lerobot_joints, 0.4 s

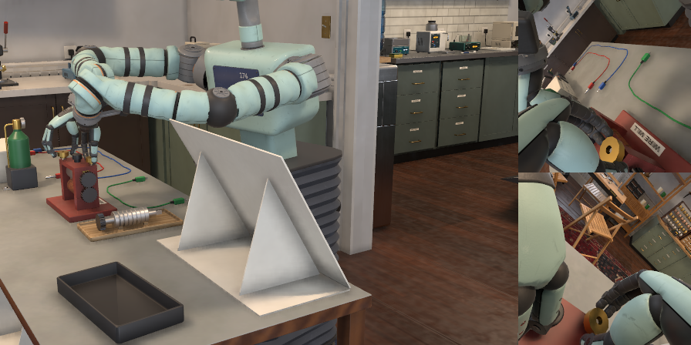R joints 92 51 -76 100 89 -105 126, 576 -133 141, 0 0 -100, 92 -39 -1, 31, tips 13 17 105, 18 61 106, 4 61 106. L joints 87 18 -45 50 130 -106 -32, 558 -27 141, 0 0 -100, 34 94 0, 31, tips 13 -17 104, 18 -61 105, 4 -61 105. Torso joints 212. Base. Camera 1356 1342 496, -68 -68 -25, -71 71 0
{"right_j1.pos": 92.1, "right_j2.pos": 51.2, "right_j3.pos": -75.7, "right_j4.pos": 99.7, "right_j5.pos": 89.0, "right_j6.pos": -104.5, "right_j7.pos": 126.1, "right_grip.pos": 39, "right_thumb_x.pos": 13.1, "right_thumb_y.pos": 17.2, "right_thumb_z.pos": 104.6, "right_index_x.pos": 17.7, "right_index_y.pos": 61.3, "right_index_z.pos": 105.6, "right_middle_x.pos": 3.7, "right_middle_y.pos": 60.8, "right_middle_z.pos": 105.5, "left_j1.pos": 86.7, "left_j2.pos": 18.5, "left_j3.pos": -45.0, "left_j4.pos": 49.8, "left_j5.pos": 129.9, "left_j6.pos": -105.7, "left_j7.pos": -31.5, "left_grip.pos": 38, "left_thumb_x.pos": 12.5, "left_thumb_y.pos": -17.4, "left_thumb_z.pos": 104.3, "left_index_x.pos": 17.8, "left_index_y.pos": -60.8, "left_index_z.pos": 105.2, "left_middle_x.pos": 3.6, "left_middle_y.pos": -61.2, "left_middle_z.pos": 105.0, "t1.pos": 211.9, "forward.pos": 0.0, "left.pos": 0.0, "turn_left.pos": 0.0}

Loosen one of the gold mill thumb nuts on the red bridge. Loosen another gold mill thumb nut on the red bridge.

{"right_j1.pos": 91.8, "right_j2.pos": 51.4, "right_j3.pos": -75.5, "right_j4.pos": 99.9, "right_j5.pos": 88.6, "right_j6.pos": -104.1, "right_j7.pos": 125.1, "right_grip.pos": 30, "right_thumb_x.pos": 13.2, "right_thumb_y.pos": 21.7, "right_thumb_z.pos": 104.6, "right_index_x.pos": 17.7, "right_index_y.pos": 56.3, "right_index_z.pos": 105.6, "right_middle_x.pos": 3.7, "right_middle_y.pos": 56.3, "right_middle_z.pos": 105.5, "left_j1.pos": 86.4, "left_j2.pos": 18.8, "left_j3.pos": -45.0, "left_j4.pos": 50.7, "left_j5.pos": 129.4, "left_j6.pos": -105.0, "left_j7.pos": -31.0, "left_grip.pos": 31, "left_thumb_x.pos": 12.5, "left_thumb_y.pos": -21.4, "left_thumb_z.pos": 104.3, "left_index_x.pos": 17.8, "left_index_y.pos": -57.3, "left_index_z.pos": 105.2, "left_middle_x.pos": 3.6, "left_middle_y.pos": -57.7, "left_middle_z.pos": 105.0, "t1.pos": 211.9, "forward.pos": 0.0, "left.pos": 0.0, "turn_left.pos": 0.0}
